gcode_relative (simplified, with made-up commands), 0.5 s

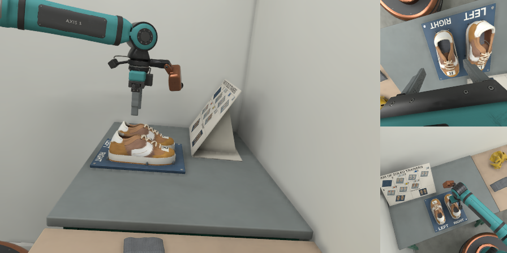R 560 90 188, 0 0 -100, 18 98 0, 92. Camera 461 -898 394, 27 93 -24, 96 -25 10

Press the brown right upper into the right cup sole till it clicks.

G4 P0
